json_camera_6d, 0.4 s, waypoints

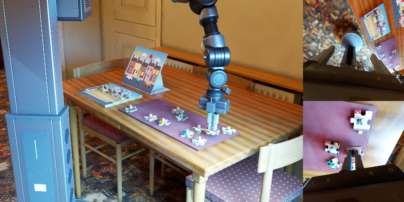R 244 103 1450, -1 94 34, 86 18 -48, 10. L -441 -445 1679, -1 94 34, 100 2 -4, 110. Base. Camera 1420, 1 -94 -34
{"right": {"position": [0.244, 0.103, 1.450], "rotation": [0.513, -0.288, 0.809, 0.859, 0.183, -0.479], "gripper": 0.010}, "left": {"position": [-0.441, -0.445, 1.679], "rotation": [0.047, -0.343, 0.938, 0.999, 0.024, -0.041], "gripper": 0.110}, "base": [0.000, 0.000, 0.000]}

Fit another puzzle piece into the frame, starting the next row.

{"right": {"position": [0.110, 0.056, 1.525], "rotation": [0.240, -0.328, 0.914, 0.971, 0.093, -0.222], "gripper": 0.000}, "left": {"position": [-0.442, -0.445, 1.679], "rotation": [0.047, -0.343, 0.938, 0.999, 0.023, -0.041], "gripper": 0.110}, "base": [0.000, 0.000, 0.000]}
